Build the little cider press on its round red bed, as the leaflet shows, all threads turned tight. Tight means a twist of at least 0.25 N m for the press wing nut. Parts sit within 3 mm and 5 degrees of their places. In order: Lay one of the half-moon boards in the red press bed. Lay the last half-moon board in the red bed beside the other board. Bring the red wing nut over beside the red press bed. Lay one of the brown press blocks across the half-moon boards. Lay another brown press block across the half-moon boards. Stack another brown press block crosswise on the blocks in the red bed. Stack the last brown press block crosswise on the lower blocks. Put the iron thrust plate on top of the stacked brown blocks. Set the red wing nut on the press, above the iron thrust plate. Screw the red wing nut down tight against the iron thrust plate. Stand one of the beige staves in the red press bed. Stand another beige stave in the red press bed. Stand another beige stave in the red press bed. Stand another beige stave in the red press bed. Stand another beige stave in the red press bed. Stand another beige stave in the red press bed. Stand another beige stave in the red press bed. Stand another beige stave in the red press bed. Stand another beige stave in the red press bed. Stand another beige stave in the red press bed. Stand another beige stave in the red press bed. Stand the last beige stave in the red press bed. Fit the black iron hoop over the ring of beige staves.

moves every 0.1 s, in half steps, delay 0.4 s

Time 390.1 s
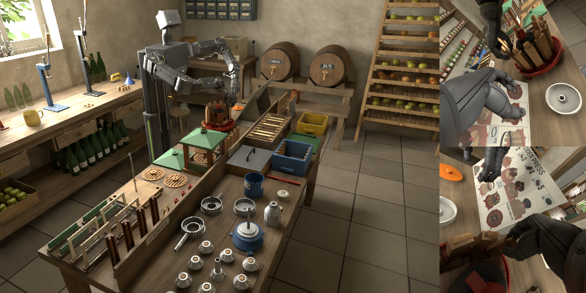C529 R518687741500600500596500529019t513523604i520555606m506555605r492536547l482535543e449629676 L527683786500600500498500600047t512491605i520432605m505431606r492466556l482467550e501608870

R515506353500544500500r500500502l501500501
R515512348499546499500m499500500e456498464
R515512345499546499500l500500501e460496469
R515512345499546499500r500500501l500500502e466496474
R515512345500546500500e470498479
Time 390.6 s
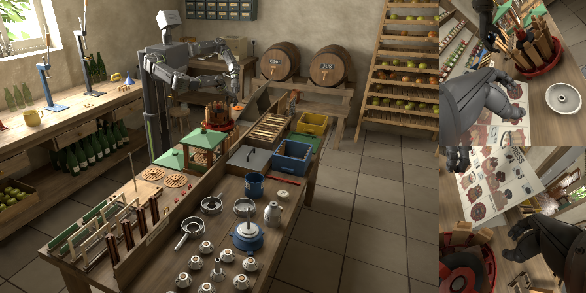C529 R521682727499600500599501515028t513519604i520560606m506559605r492534553l481533548e444625670 L527683786500600500498500600047t512491605i520432605m505431606r492466556l482467550e501608870

R515512345500548500500e479502486
R515512348499546499500e486502491
R513512358499544499500
R509510383499536499500
R507508413499526499500
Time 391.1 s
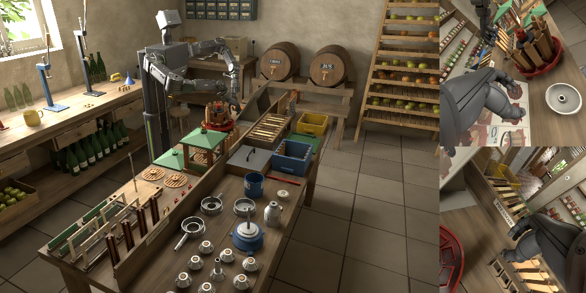C529 R524684697499600500599501484028t513519604i520560606m505559605r492534555l482533550e436624664 L527683786500600500498500600047t512491605i520432605m505431606r492466556l482467550e501608870

R504504448499516499500
hold
hold
hold
hold
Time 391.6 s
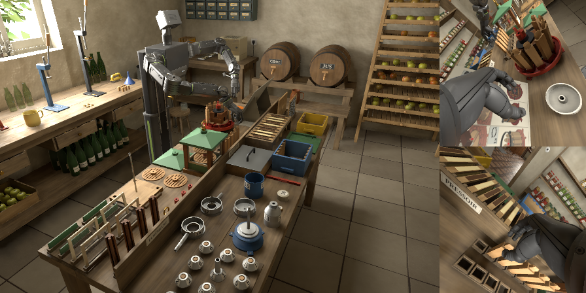C529 R527687671500600500591500458028t513519604i520560606m505559605r492534556l482533550e434625663 L527683786500600500498500600047t512491605i520432605m505431606r492466556l482467550e501608870

R497504500
R497512500
R497524500
R497536500t500503500i500496500m500497500
R497542500t500505500i500494500m500495500
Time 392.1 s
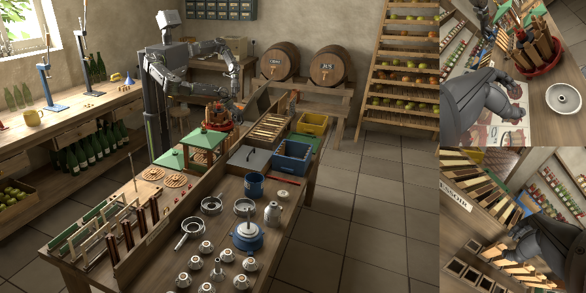C529 R528687668500600500589500455028t513519604i520560606m505559605r492534556l482533550e434625663 L527683786500600500498500600047t512491605i520432605m505431606r492466556l482467550e501608870

R496544498t500505500i500493500m500495500
R497538500t500505500i500493500m500495500
R497528500t500504500i500493500m500495500
Rt500504500i500493500m500495500
R497508500t500499500i500498499m500495500
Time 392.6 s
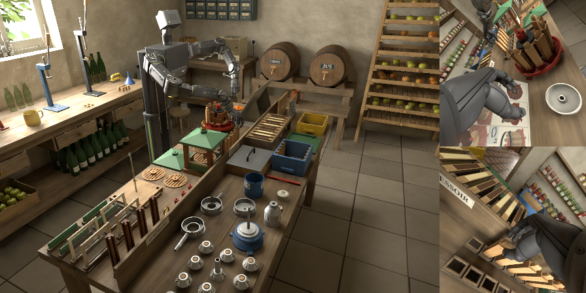C529 R528693668500600500589500455021t513522604i520556606m505556605r492534556l482533550e435628664 L527683786500600500498500600047t512491605i520432605m505431606r492466556l482467550e501608870

Rt500502499i500496498m500499499
Rt501511497i499493498m500497498r500500499l500500499
Rt502520494i498491497m500494497r500500497l501500498
Rt502524492i498489496m500492496
Rt502522492i498488495m500491496l501500498
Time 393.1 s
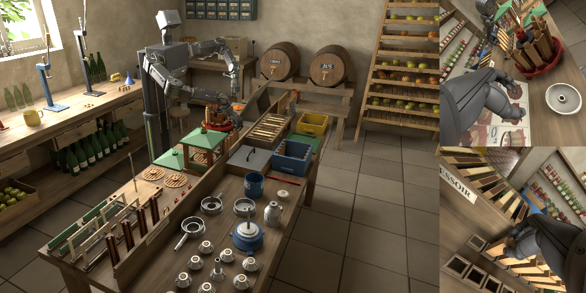C529 R528697668500600500589500455013t513523605i520549606m505550606r492534556l482533550e435630665 L527683786500600500498500600047t512491605i520432605m505431606r492466556l482467550e501608870

Ri498487495r500500498l501500498
Rr500500498
Rr500500498l500500498
hold
Rt503522492r500500498l500500498
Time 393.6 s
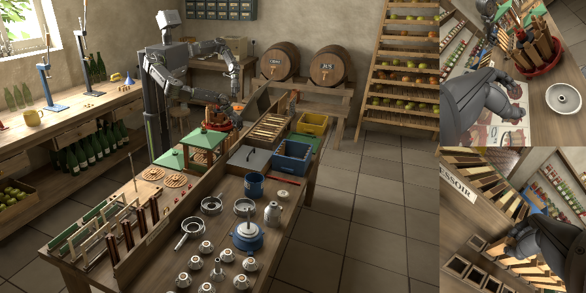C529 R528698668500600500589500455010t512526605i521548606m506550605r492534553l483533548e435631665 L527683786500600500498500600047t512491605i520432605m505431606r492466556l482467550e501608870

R497498500
R497492500
R497484500r500501498l500501499
R498468504
R497454511500498500500e500474492
R493440531500496500500e502468490
R489436553500492500500t504522492r499501499l500501499
R488438582500488500500
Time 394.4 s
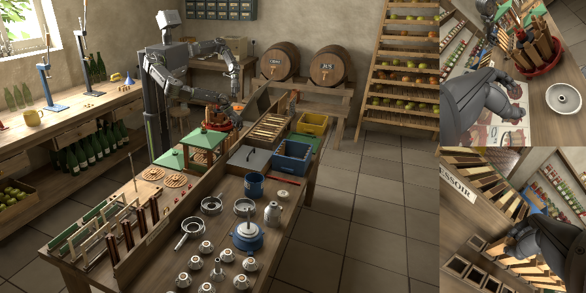C529 R528697668500600500589500455010t513526605i521548606m506550605r492534549l482533544e435630665 L527683786500600500498500600047t512491605i520432605m505431606r492466556l482467550e501608870

R484450604500486500500
R484466621501484501500
R482482631501484501500e526498517
R482490637501484501500
R480494638500484500500
